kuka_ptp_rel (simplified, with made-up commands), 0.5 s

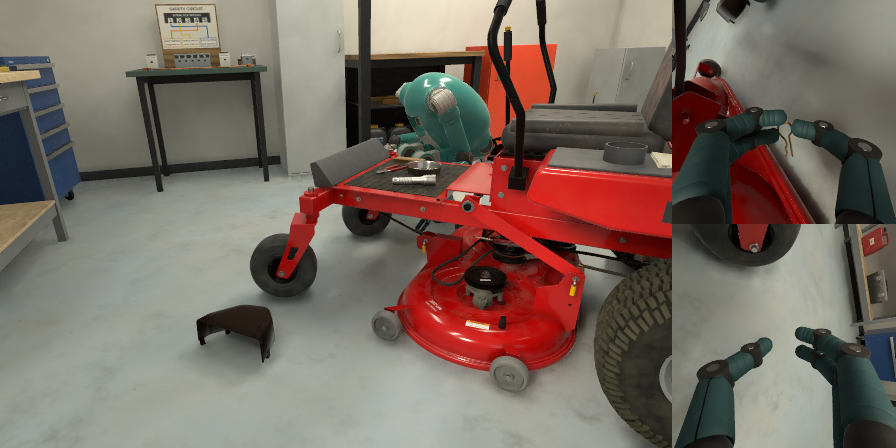R joints 5 16 -16 136 2 -35 21, 402 -125 290, 75 35 -57, 64 -15 75, 25, tips 0 -22 145, 12 20 146, -12 20 146. L joints 19 -2 39 96 24 -15 31, 386 512 134, 68 44 -58, 0 -79 -61, 8, tips 0 16 130, 12 -6 130, -12 -12 131. Torso joints 7. Base. Camera 1206 2274 947, -22 -90 -37, -97 24 -3

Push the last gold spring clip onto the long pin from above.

L: PTP_REL {A1 1.74, A2 -0.34, A3 2.83, A4 -4.22, A5 5.89, A6 16.29, A7 4.51}
L: GRIP(0.0)
